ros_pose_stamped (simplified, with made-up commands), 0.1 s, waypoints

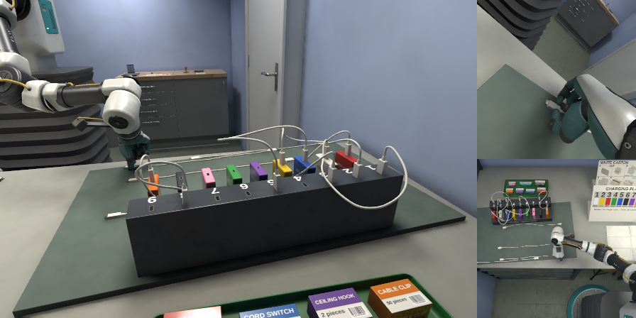R 387 -403 9, 1 0 -100, -15 99 0, 1, tips 18 34 106, 18 57 108, 6 43 65, -9 40 58, -21 40 53. Base. Camera 626 -1177 347, 9 92 -39, 99 -10 -2
pose: {position: {x: 0.3872, y: -0.4026, z: 0.0090}, orientation: {x: -0.075, y: 0.997, z: 0.002, w: 0.003}}
gripper: {position: 0.0009}
thumb: {thumb_x: 0.0176, thumb_y: 0.0344, thumb_z: 0.1058}
index: {index_x: 0.0184, index_y: 0.0573, index_z: 0.1078}
middle: {middle_x: 0.0064, middle_y: 0.0433, middle_z: 0.0647}
ring: {ring_x: -0.0095, ring_y: 0.0405, ring_z: 0.0581}
little: {little_x: -0.0211, little_y: 0.0398, little_z: 0.0528}
base: {forward: 0.0000, left: 0.0000, turn_left: 0.000}

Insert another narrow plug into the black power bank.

pose: {position: {x: 0.3869, y: -0.4027, z: 0.0137}, orientation: {x: -0.071, y: 0.997, z: 0.000, w: 0.000}}
gripper: {position: 0.0004}
thumb: {thumb_x: 0.0179, thumb_y: 0.0413, thumb_z: 0.1025}
index: {index_x: 0.0204, index_y: 0.0493, index_z: 0.1038}
middle: {middle_x: 0.0064, middle_y: 0.0443, middle_z: 0.0632}
ring: {ring_x: -0.0095, ring_y: 0.0411, ring_z: 0.0567}
little: {little_x: -0.0210, little_y: 0.0406, little_z: 0.0518}
base: {forward: -0.0007, left: -0.0003, turn_left: 0.000}
